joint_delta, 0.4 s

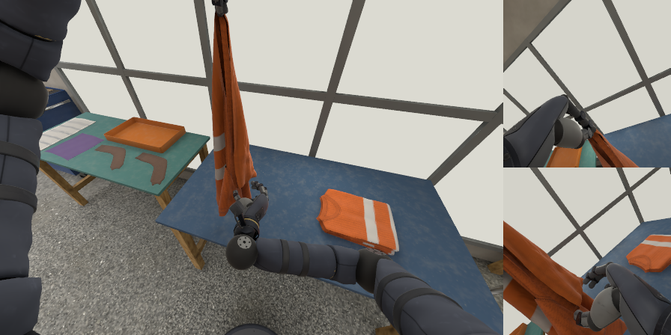R joints 42 11 -84 110 146 100 -19, 510 55 1193, 81 51 -29, 54 -84 0, 50, tips 15 14 124, 24 79 125, 6 79 125, -10 40 66, -21 39 60. L joints 114 26 -60 86 58 -94 52, 598 101 1644, 42 -10 -90, -91 0 -42, 0, tips 13 -42 124, 22 -44 123, 7 -54 125, -10 -43 56, -22 -42 51. Torso joints 936. Base. Head 4 43. Camera 133 6 1652, 73 5 -69, 7 -100 0

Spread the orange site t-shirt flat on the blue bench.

R482478529459486465486501t500500500i500501500m500501500r500500500l500500500 L501500500500500500500500t507467483i497512494m498517491r500500500l500500500
